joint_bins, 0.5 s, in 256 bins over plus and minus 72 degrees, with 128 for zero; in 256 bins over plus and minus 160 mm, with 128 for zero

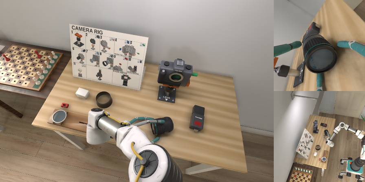R joints 103 24 -128 90 -137 106 137, 659 -355 39, 41 -86 -32, -14 28 -95, 100, tips 0 -56 199, 49 28 199, -49 29 200. Torso joints 244. Base. Camera 392 -295 767, 52 9 -85, 21 -98 2

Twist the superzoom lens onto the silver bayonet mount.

128 128 128 128 128 128 128 110 128 139 128 118 122 128 137 123 128 128 128 128 128
